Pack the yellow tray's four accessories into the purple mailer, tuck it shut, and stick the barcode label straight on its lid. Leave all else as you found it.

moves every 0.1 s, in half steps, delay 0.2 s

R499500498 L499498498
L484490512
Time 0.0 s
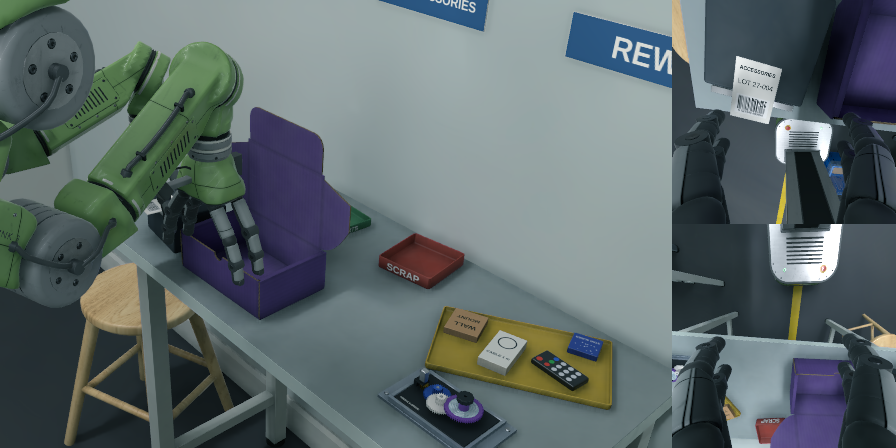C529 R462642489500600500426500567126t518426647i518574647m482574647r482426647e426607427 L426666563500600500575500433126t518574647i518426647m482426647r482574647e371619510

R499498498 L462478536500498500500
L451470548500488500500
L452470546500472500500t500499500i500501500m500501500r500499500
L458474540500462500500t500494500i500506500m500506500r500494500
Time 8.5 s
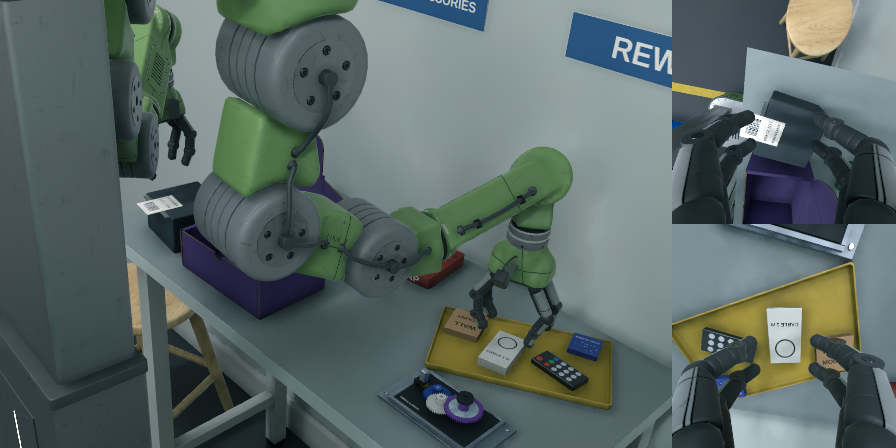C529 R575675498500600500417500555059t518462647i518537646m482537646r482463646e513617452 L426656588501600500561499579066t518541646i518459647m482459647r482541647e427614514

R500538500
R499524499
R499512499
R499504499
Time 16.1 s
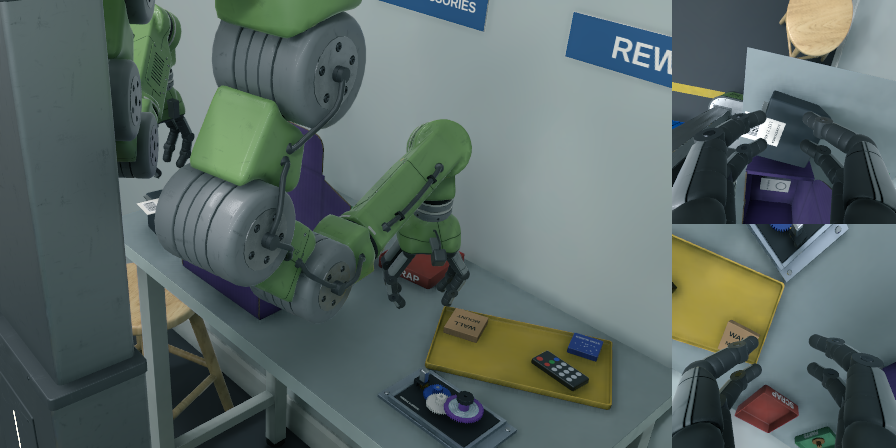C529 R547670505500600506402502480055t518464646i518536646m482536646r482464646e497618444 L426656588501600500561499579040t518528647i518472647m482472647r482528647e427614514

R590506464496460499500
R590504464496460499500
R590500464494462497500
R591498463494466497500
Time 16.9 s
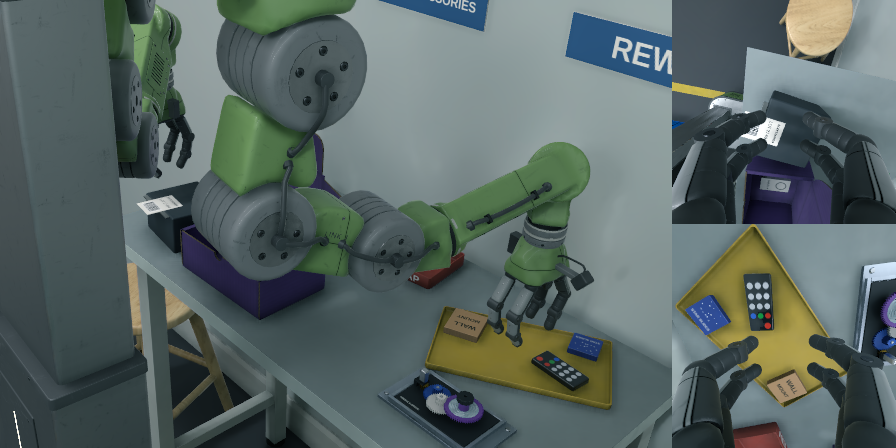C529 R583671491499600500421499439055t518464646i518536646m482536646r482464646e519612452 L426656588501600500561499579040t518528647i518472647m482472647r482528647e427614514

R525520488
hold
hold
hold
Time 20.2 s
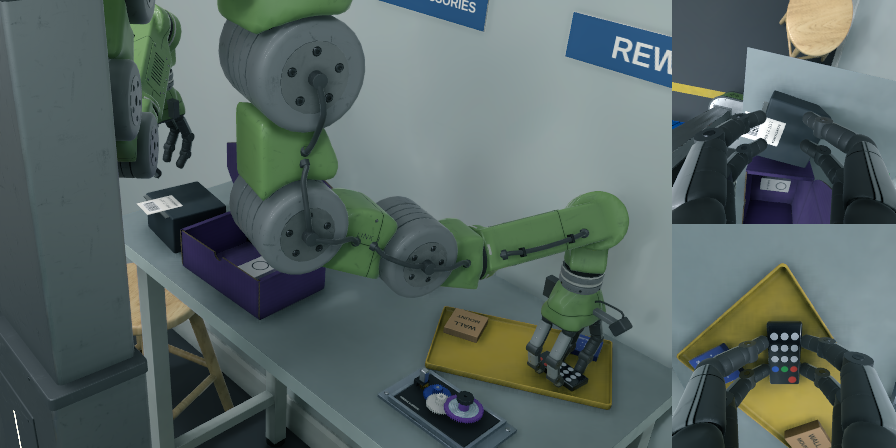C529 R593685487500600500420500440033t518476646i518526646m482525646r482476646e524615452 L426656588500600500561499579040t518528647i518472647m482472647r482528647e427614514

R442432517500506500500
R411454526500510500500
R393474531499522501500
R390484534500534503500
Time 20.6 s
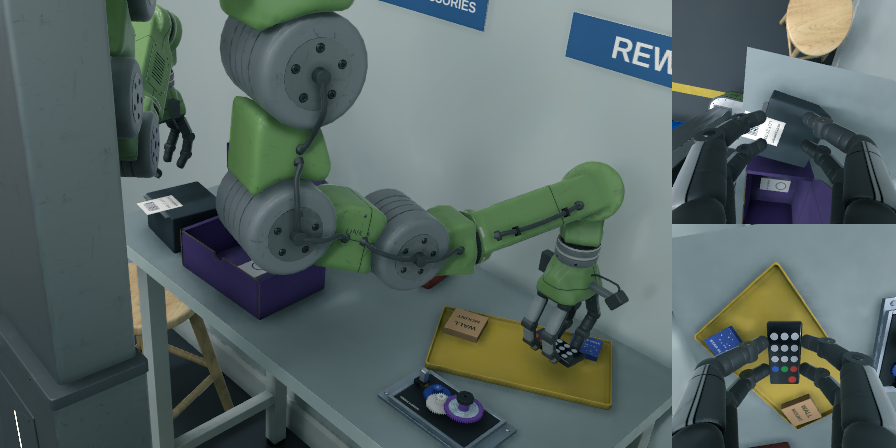C529 R585673490500600500419501442033t518476646i518526646m482525646r482476646e516613451 L426656588500600500561499579040t518528647i518472647m482472647r482528647e427614514

R390488534500540503500
R390488534500540503500
R390488534500540500500
R389486532501540501500
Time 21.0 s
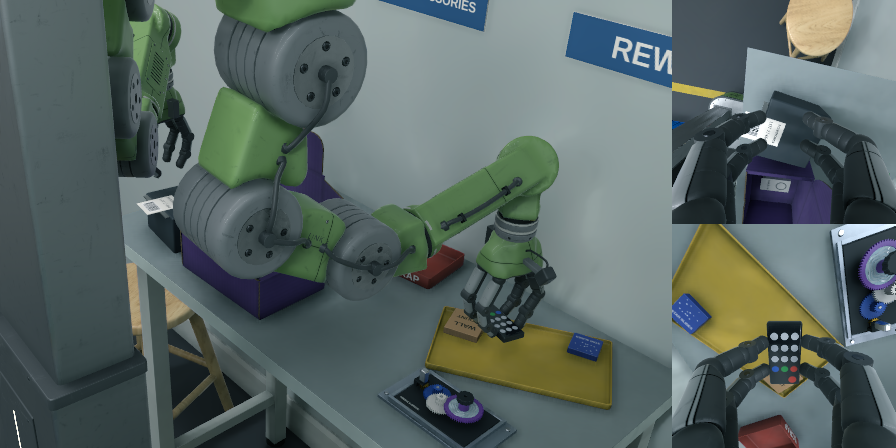C529 R563670496501600500407500462033t518476646i518526646m482525646r482476646e503616447 L426656588501600500561499579040t518528647i518472647m482472647r482528647e427614514

R389486532500542503500
R390486534500542503500
R389486535500540503500
R390486534500540503500
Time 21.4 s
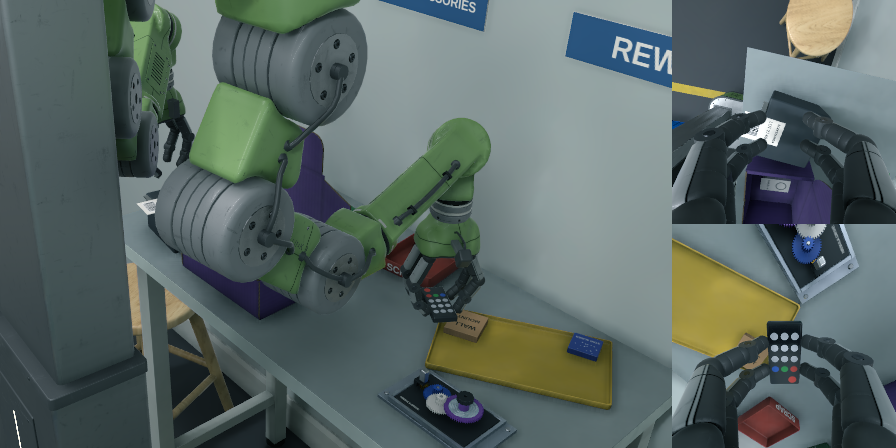C529 R541667504501600500400501490033t518476646i518526646m482525646r482476646e495618442 L426656588501600500561499579040t518528647i518472647m482472647r482528647e427614514

R390486536500542503500
R392486538501542501500e492504503
R392488541501540501500e493502513
R395490546501540501500
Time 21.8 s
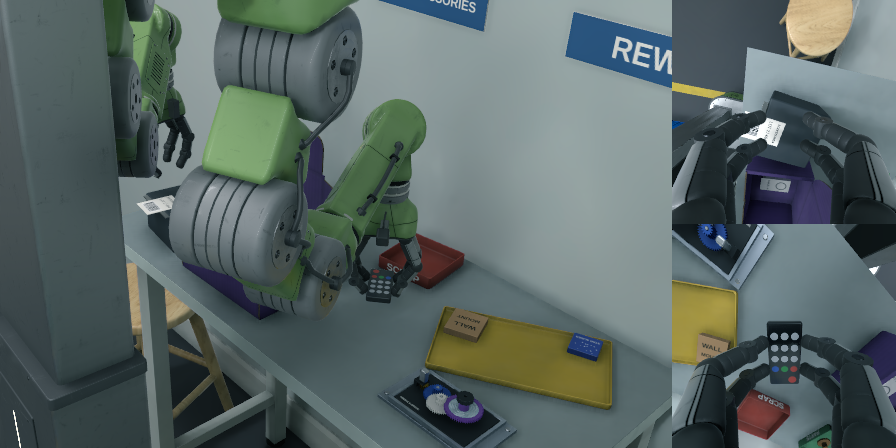C529 R519664511501600500402501519033t518476646i518526646m482525646r482476646e492619441 L426656588501600500561499579040t518528647i518472647m482472647r482528647e427614514

R398492555500540503500
R402494562500540503500
R407498569500542503500
R412504574501542501500
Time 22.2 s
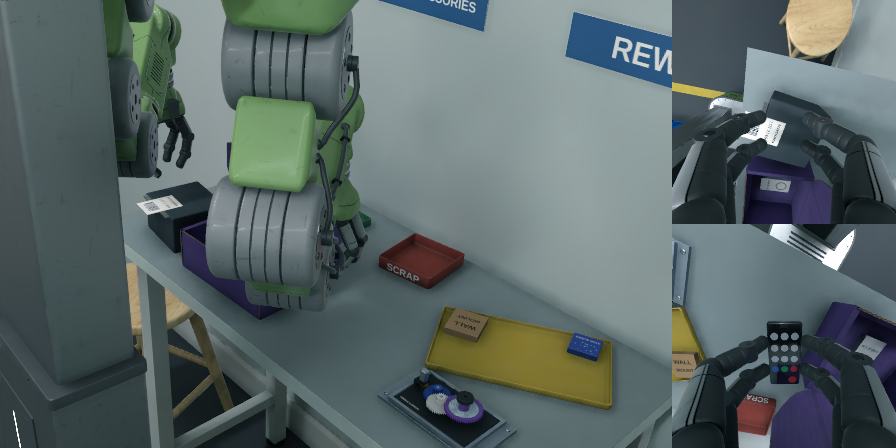C529 R498663521501600499411501545033t518476646i518526646m482525646r482476646e491620449 L425656588501600501561499579040t518528647i518472647m482472647r482528647e427614514

R417514578501538501500
R422526575503532503500
R435546565503520503500
R450564552
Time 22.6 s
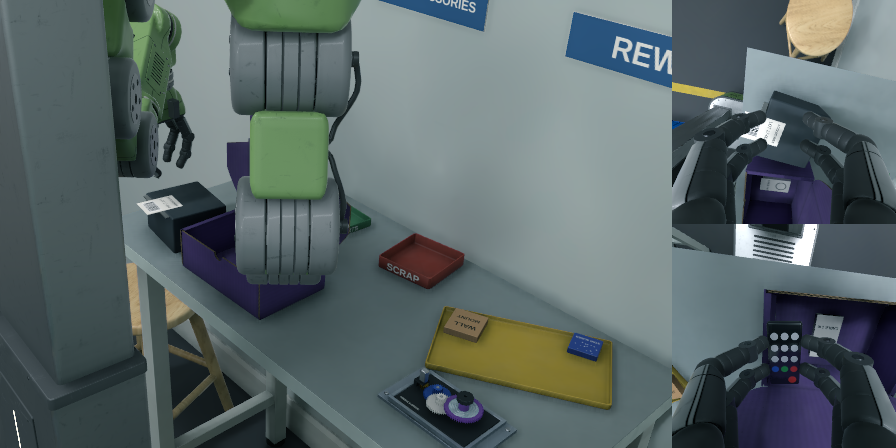C529 R481665537501600499427501568033t518476646i518526646m482525646r482476646e487622465 L425656588501600500561499579040t518528647i518472647m482472647r482528647e427614514

R470568532
R485560513
R494540503
R499522499t500506499i500490498m500490498r500509498
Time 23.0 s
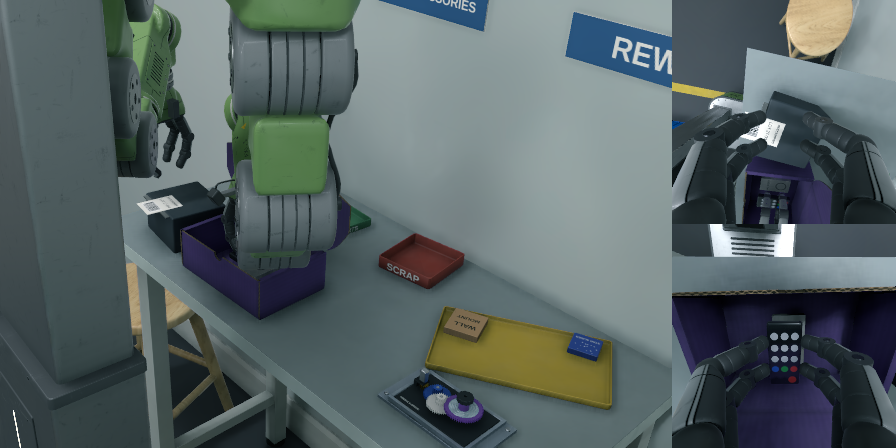C529 R472677546500600499431501572033t518476646i518526646m482525646r482476646e484624471 L425656589501600500561499579040t518528647i518472647m482472647r482528647e427614514

Rt500502499i500497499m500497499r500503499
Rt500499500i500501500m500501500r500499500
Rt500499500i500501500m500501500r500499500
Rt500498500i500502500m500502500r500498500
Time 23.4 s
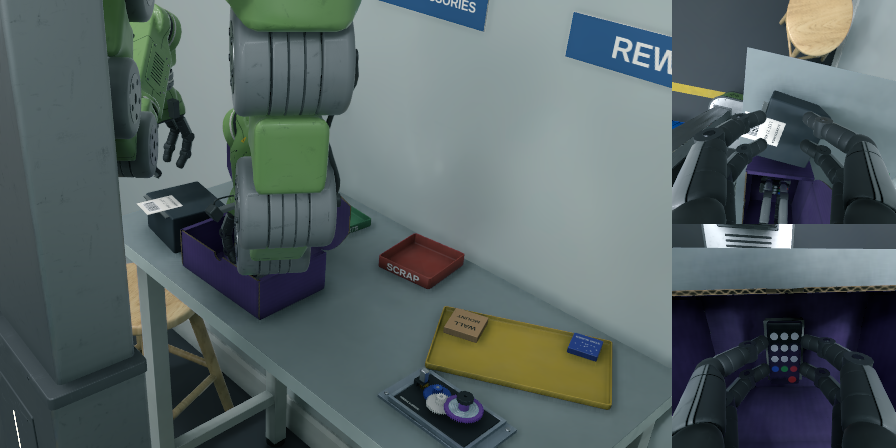C529 R471682547500600500431500572035t518475646i518527646m482526646r482475646e484625471 L426656588501600500561499579040t518528647i518472647m482472647r482528647e427614514

Rt500498500i500502500m500502500r500498500
Rt500496500i500504500m500504500r500496500
Rt500496500i500502500
Ri500502500r500497500
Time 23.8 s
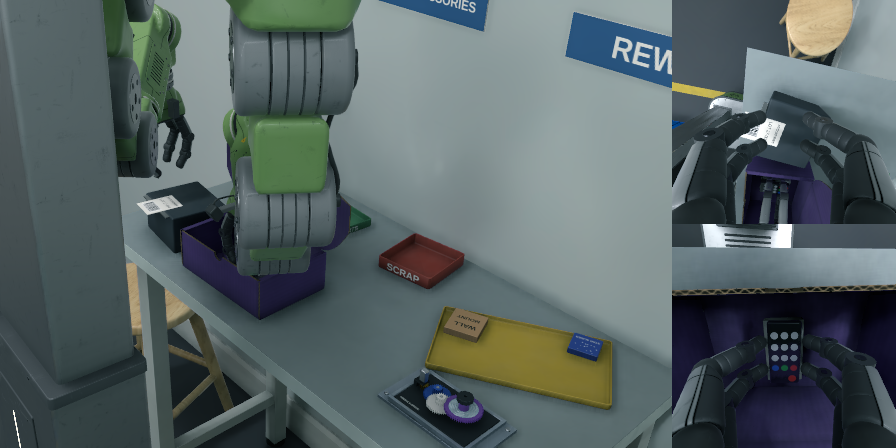C529 R471682547500600500431500572041t518472646i518529646m482529646r482472646e484625471 L425656588501600500561499579040t518528647i518472647m482472647r482528647e427614514

Rt500498500
Rm500501500
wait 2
R504466493t500494500i500506500m500506500r500494500
R511432486t500488500i500512500m500511500r500488500
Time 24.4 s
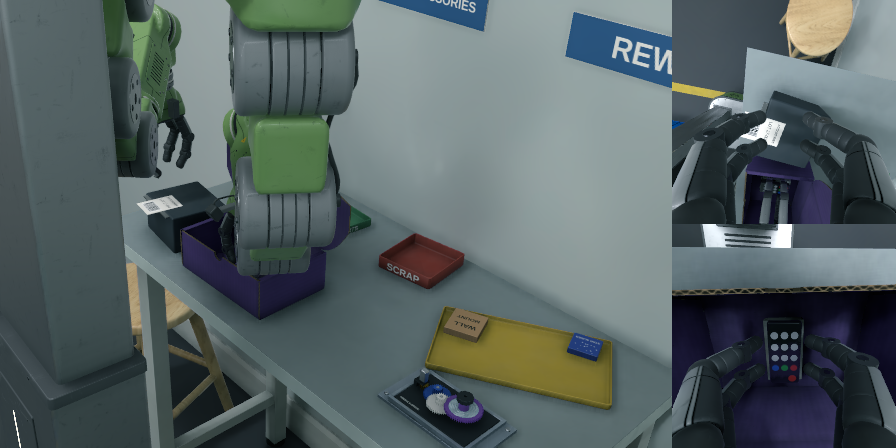C529 R471682547500600500431500572046t518469646i518531646m482531646r482469646e484625471 L425656588501600500561499579040t518528647i518472647m482472647r482528647e427614514

R528418468t500489500i500512500m500512500r500488500
R544428448t500493500m500508500
R562448432499496499500
R572468425499490499500
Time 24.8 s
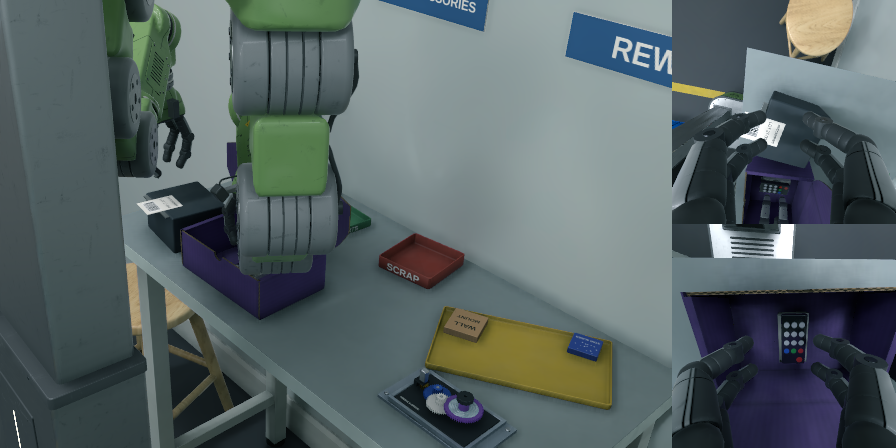C529 R477668541499600501431499572070t518457646i518543646m482543647r482457646e486623466 L425656589501600500561499579040t518528647i518472647m482472647r482528647e427614514

R580484422499488499500
R583492425499488499500
R586496427499486499500
R588496432499486499500
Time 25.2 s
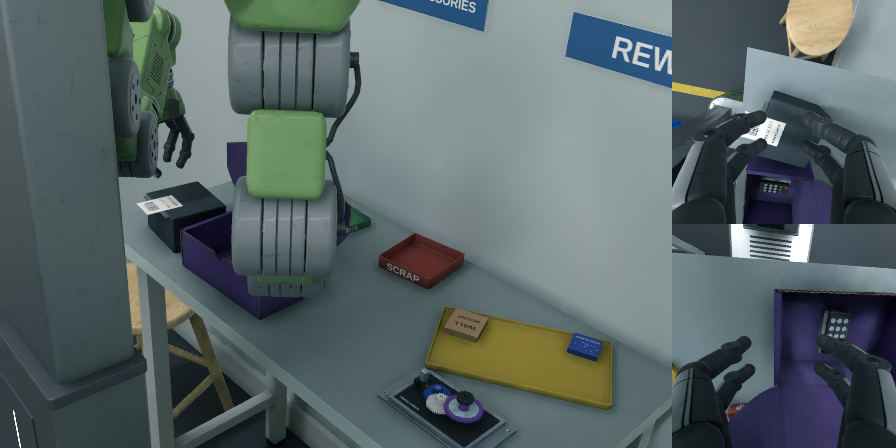C529 R492663526500600501426499567072t518456646i518544646m482544647r482456646e490623452 L426656588501600500561499579040t518528647i518472647m482472647r482528647e427614514

R593498437499488499500
R596500446499488499500
R602504462499486499500
R607508478499486499500
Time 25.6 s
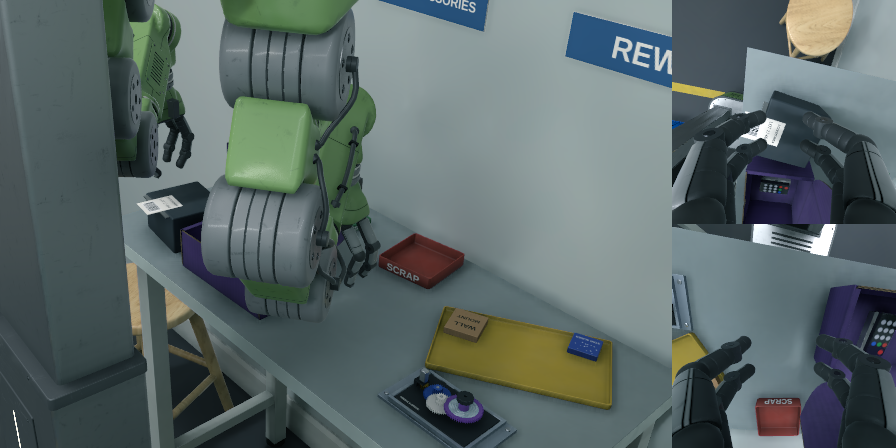C529 R511663514499600501420499560072t518456646i518544646m482544647r482456646e492622442 L425656588501600500561499579040t518528647i518472647m482472647r482528647e427614514

R610514492499488499500e523482525 Le500502500
R610516503499488499500
R609516508500486497500
R609518505500486497500
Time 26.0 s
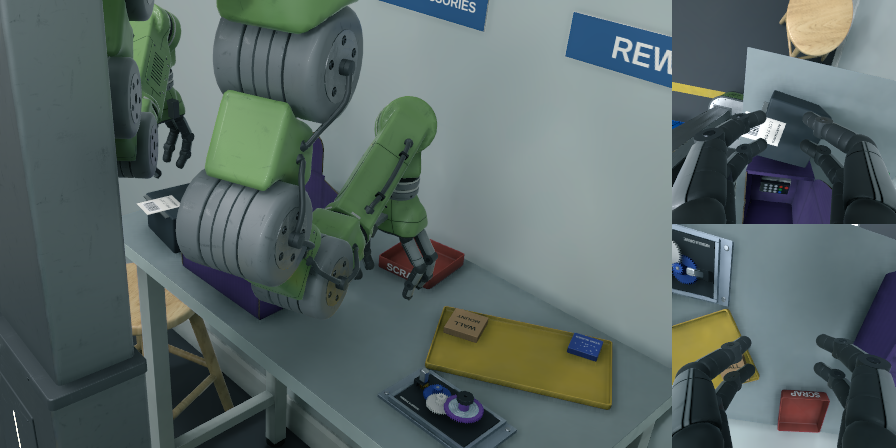C529 R533665512498600500415498552072t518456646i518544646m482544647r482456646e497620447 L426655588501600501561499579040t518528647i518472647m482472647r482528647e427614514

R606520502500490497500
R599526501500492497500
R576534498
R551538499
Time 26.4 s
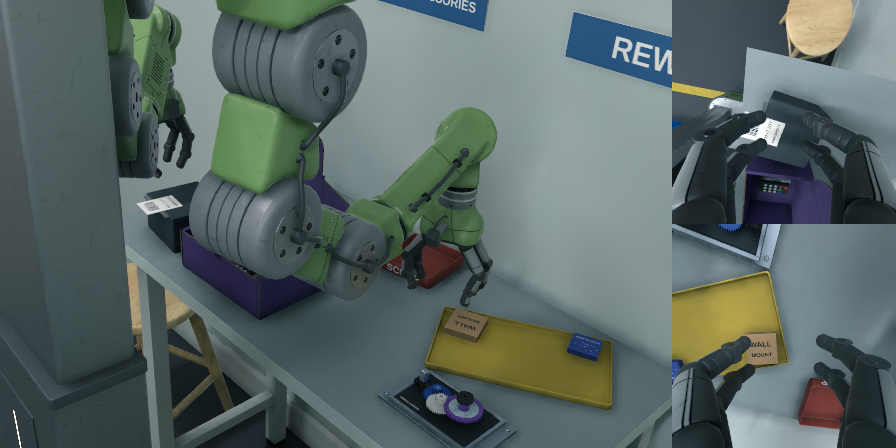C529 R554670513499600500411499545072t518456646i518544646m482544647r482456646e506619455 L426656588501600500561499579040t518528647i518472647m482472647r482528647e427614514

R524526498
hold
R500498497
hold
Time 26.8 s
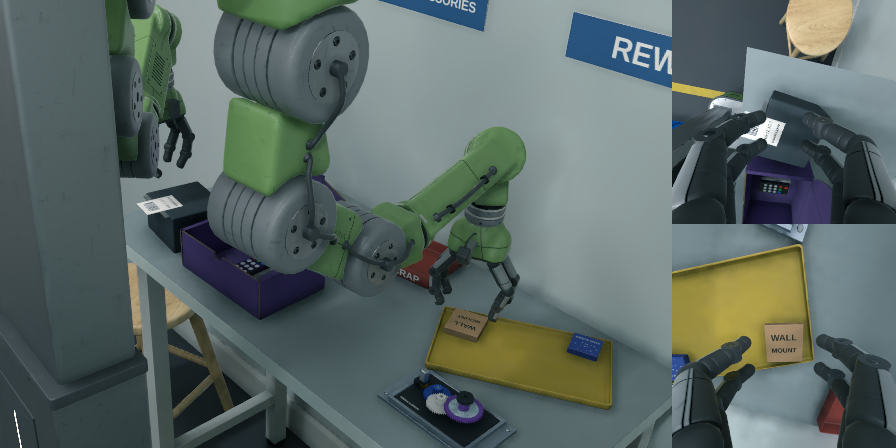C529 R561675513499600500411500545072t518456646i518544646m482544647r482456646e510620457 L426656588501600500561499579040t518528647i518472647m482472647r482528647e427614514

R501502499
R503518500
R504534498500502500500
R504540498
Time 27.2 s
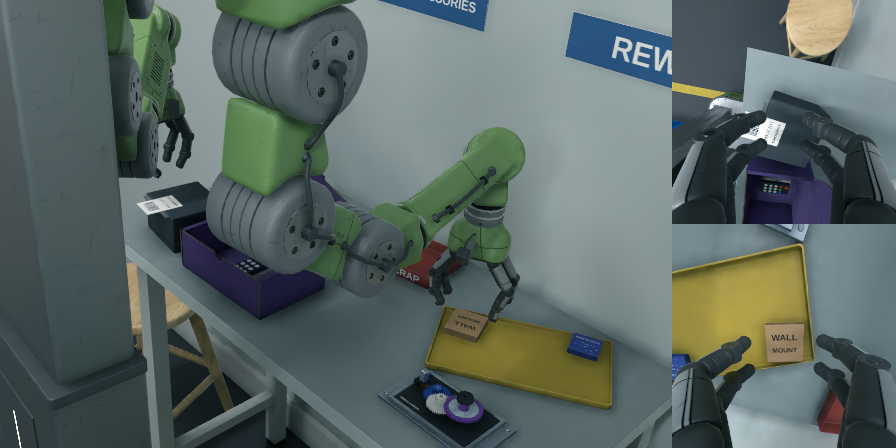C529 R562676513500600500411500545072t518456646i518544646m482544647r482456646e510620457 L426656588501600500561499579040t518528647i518472647m482472647r482528647e427614514

R506534497501502499500
R506520494
R507510493
R510504493
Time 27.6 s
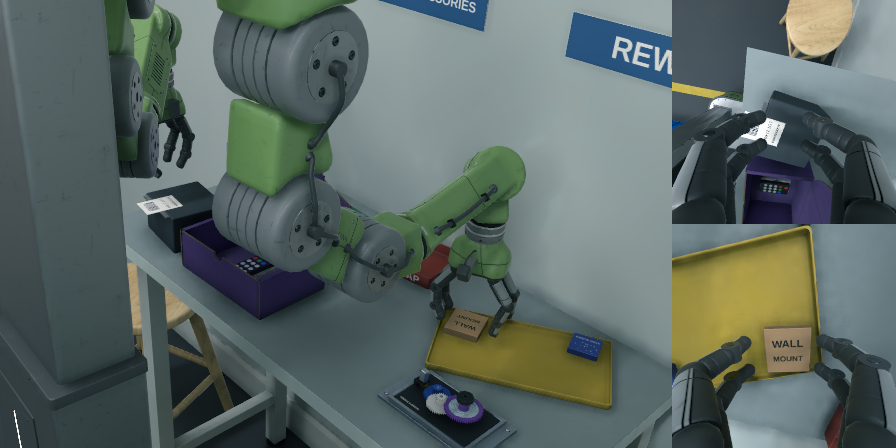C529 R563683513500600500411500546072t518456646i518544646m482544647r482456646e510622457 L426656588501600500561499579040t518528647i518472647m482472647r482528647e427614514

R511504491
R511506491
R511508491
R508508494
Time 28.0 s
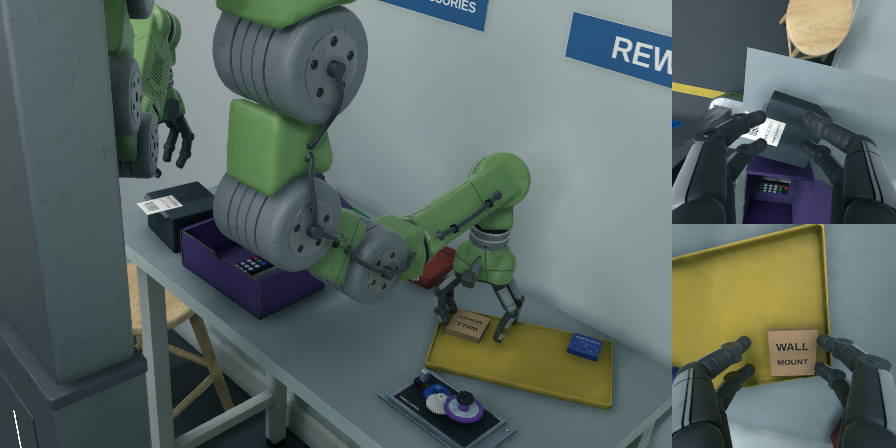C529 R565684512500600500411500546073t518456646i518545646m482545646r482456646e511622457 L425656588501600500561499579040t518528647i518472647m482472647r482528647e427614514

R504504496
R500502497500500500500
hold
Rt500503500i500497500m500497500r500503500
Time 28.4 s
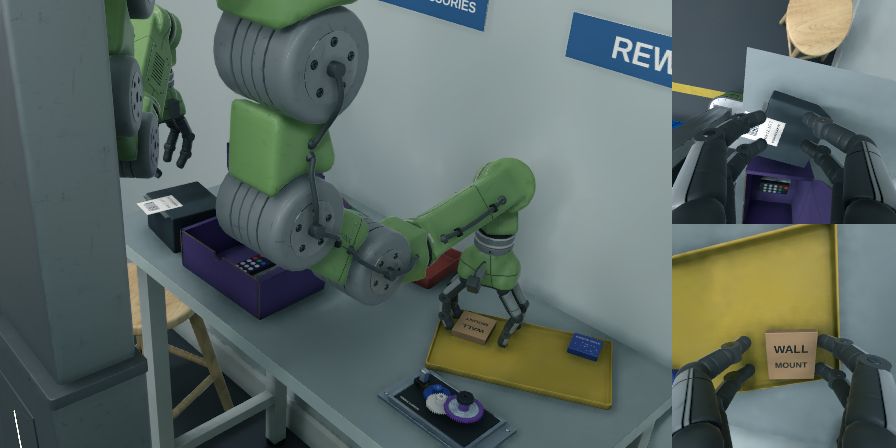C529 R566686511500600500411500546072t518456646i518545646m482545646r482456646e511623457 L426656588501600500561499579040t518528647i518472647m482472647r482528647e427614514

Rt500509500i500491500m500492500r500509500
Rt500512500i500488500m500488500r500512500
Rt500511500i500488500m500488500r500512500
Rt500502500i500496500m500496500r500504500
Rt500505499i500492499m500492499r500506499
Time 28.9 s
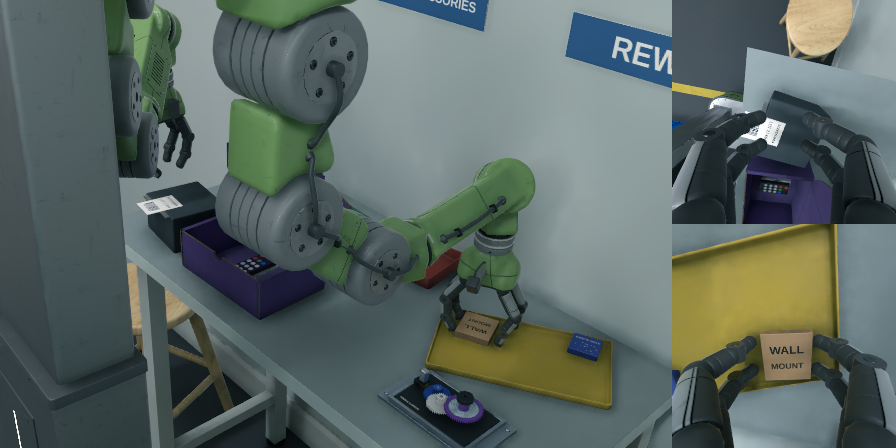C529 R566686511500600500411500546054t518466647i518536646m482537647r482465646e512623457 L426656588501600500561499579040t518528647i518472647m482472647r482528647e427614514

Rt500509498i500487498m500487498r500512498
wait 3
R501492499
R499480499
R489452497
R470432496
